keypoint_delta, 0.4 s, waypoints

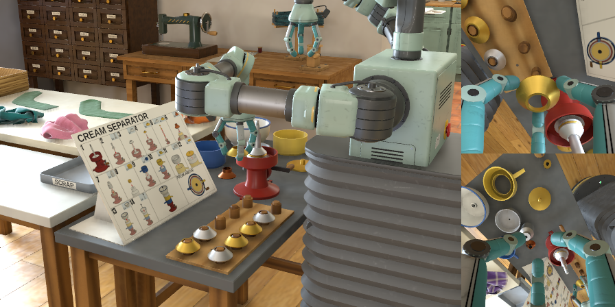R 225 294 1904, 0 100 0, -1 0 -100, 39, tips 0 -28 146, 24 14 146, -24 14 146. L 16 507 1538, 0 100 0, -93 0 36, 55, tips 0 35 146, 31 -18 146, -31 -18 146. Base. Camera 675, 0 32 95, 100 0 0

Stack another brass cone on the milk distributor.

R500500500500500505500500496t500500500i501500500m500500500 L556424645514499495487499505t500498500i498502499m503501499 B500500500
